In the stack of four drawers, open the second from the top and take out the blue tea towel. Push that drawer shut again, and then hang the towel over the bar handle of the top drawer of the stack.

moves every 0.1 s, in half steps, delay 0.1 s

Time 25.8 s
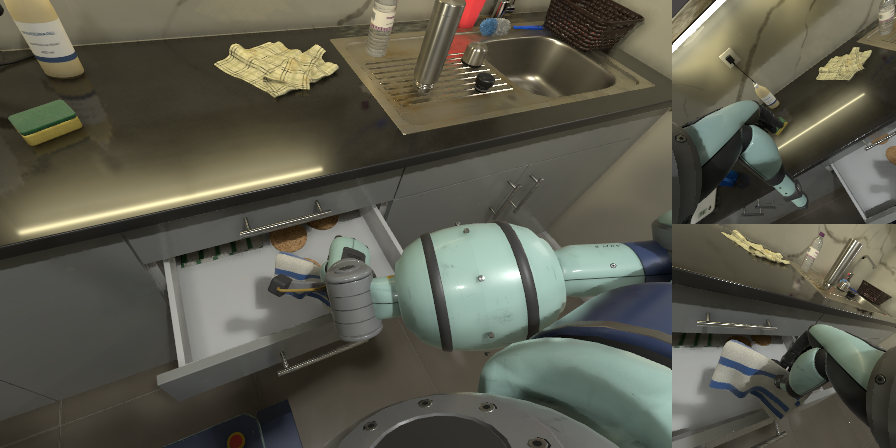C552 R513629318487599511522492597003t518542622i520560625m504559624r487558622e589546280 L436536316500600500539500408096t515512623i521394624m504394625r487393622e371494261

R588512437503470493500
R586516437502472491500
R582520438502472491500
R572540438501474494500
R555562444501476494500
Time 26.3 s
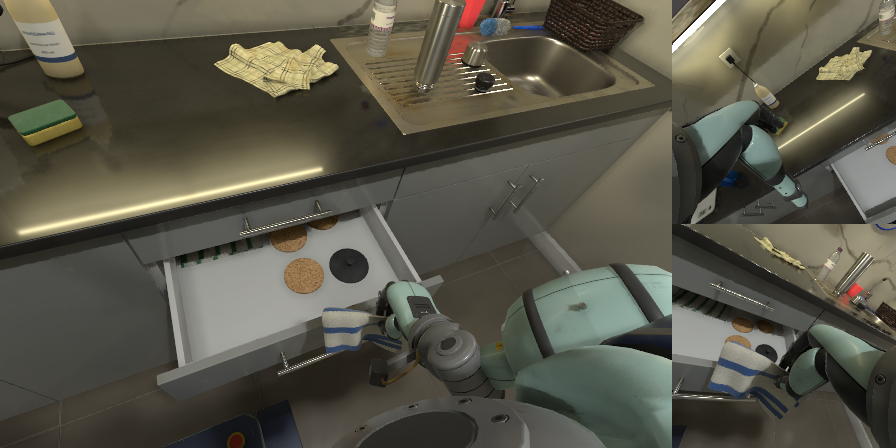C552 R538634300492599510491490599003t518542622i520560625m504559624r487558622e596524268 L436536316500600500539500408096t515512623i521394624m504394625r487393622e371494261

R526584459499480494500
R499596476499488494500
R482602484499494496500
R473602488497496497500
R471602490497496497500
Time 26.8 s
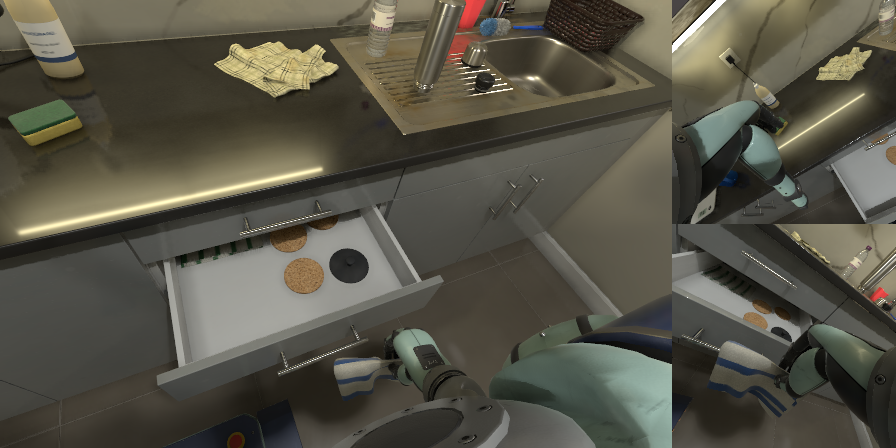C552 R540659291494600508478491597003t518542622i520560625m504559624r487558622e593547273 L436536316500600500539500408096t515512623i521394624m504394625r487393622e371494261

R471598490499496496500e458598522
R471600490499496496500e452596521
R472600492499496496500e448592514
R471602490497496497500e446590504
R472596492497496497500e443584501
